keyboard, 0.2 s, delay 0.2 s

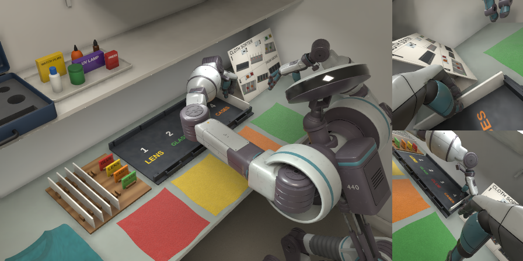R 458 956 1512, 1 100 0, -93 0 36, 119, tips 21 -14 152, 30 130 154, 6 130 155. L 194 1069 1634, 1 100 4, -67 4 -74, 2, tips 22 -46 153, 30 -69 155, 6 -69 155. Base. Camera 1131, 1 63 78, 100 -2 0

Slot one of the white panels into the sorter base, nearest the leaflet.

L> z4 thumb 0 3 0 index 0 -4 0 middle 0 -4 0
